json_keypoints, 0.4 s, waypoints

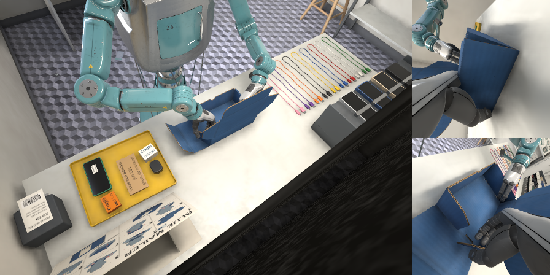R 503 -124 55, 25 -22 -94, 7 98 -20, 22, tips 16 28 125, 21 65 125, 4 65 125. L 518 111 20, 59 -14 -79, -2 98 -19, 4, tips 14 -36 124, 20 -53 124, 4 -56 126. Base. Camera 892 -429 890, -38 32 -87, 56 83 6
{"right": {"points": [472.8, -98.5, 167.8, 501.3, -144.6, 58.8, 504.3, -104.0, 50.3], "thumb": [15.5, 28.4, 124.6], "index": [21.0, 65.1, 125.4], "middle": [3.9, 64.9, 125.4]}, "left": {"points": [446.3, 128.4, 115.1, 517.3, 123.0, 17.8, 517.7, 99.5, 22.3], "thumb": [14.2, -35.5, 124.0], "index": [20.0, -53.3, 124.2], "middle": [4.5, -55.7, 126.2]}, "base": [0.0, 0.0, 0.000]}

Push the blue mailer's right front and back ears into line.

{"right": {"points": [471.2, -89.4, 167.6, 500.1, -128.1, 56.9, 502.0, -101.4, 51.4], "thumb": [15.6, 35.9, 124.6], "index": [21.0, 57.3, 125.5], "middle": [3.9, 57.0, 125.4]}, "left": {"points": [445.2, 128.9, 111.5, 518.4, 121.1, 16.2, 518.5, 101.4, 20.0], "thumb": [16.0, -64.4, 111.2], "index": [19.5, -36.7, 116.3], "middle": [4.7, -45.3, 121.3]}}
